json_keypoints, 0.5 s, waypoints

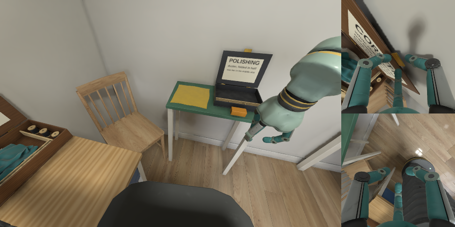R 389 -233 226, 17 0 -98, -98 0 -17, 40, tips 0 -28 147, 24 14 147, -24 14 147. L 313 880 342, 9 64 -76, 12 75 65, 36, tips 0 26 146, 22 -13 146, -23 -13 146. Base. Camera 107 11 549, 73 8 -68, 11 -99 0
{"right": {"points": [368.1, -233.0, 344.0, 418.6, -233.2, 231.0, 359.1, -233.4, 220.5], "thumb": [0.0, -28.5, 146.6], "index": [24.5, 13.8, 146.7], "middle": [-24.1, 14.4, 146.9]}, "left": {"points": [301.8, 802.6, 432.6, 316.2, 900.8, 359.6, 309.7, 859.0, 323.4], "thumb": [0.0, 25.8, 146.4], "index": [22.3, -13.1, 146.4], "middle": [-22.5, -12.9, 146.1]}, "base": [0.0, 0.0, 0.000]}

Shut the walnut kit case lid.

{"right": {"points": [367.7, -232.8, 344.0, 418.3, -233.0, 231.1, 358.7, -233.2, 220.6], "thumb": [0.0, -29.0, 146.5], "index": [25.3, 14.7, 146.4], "middle": [-25.3, 14.8, 146.7]}, "left": {"points": [302.2, 805.0, 403.5, 317.3, 903.5, 331.0, 311.0, 861.8, 294.5], "index": [22.3, -13.2, 146.3], "middle": [-22.6, -13.0, 146.1]}, "base": [0.1, 0.2, -0.001]}
